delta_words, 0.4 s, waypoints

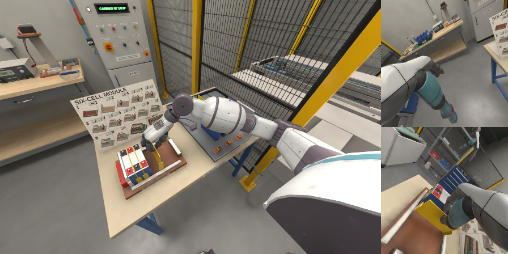R -173 498 350, -29 96 4, -79 -21 -57, 0, tips 21 47 153, 29 66 154, 5 66 154. L -626 288 -7, 0 100 1, 74 0 -67, 119, tips 21 13 152, 30 -130 154, 6 -130 154. Base. Head -28 46. Camera 617, 0 72 70, 100 0 0

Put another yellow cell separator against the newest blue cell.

R right 1 down 12 near 2 tipaway 3 tipleft 2 open 1t500510497i500493497m500496498 L right 0 cw 1t500500500 B500500500
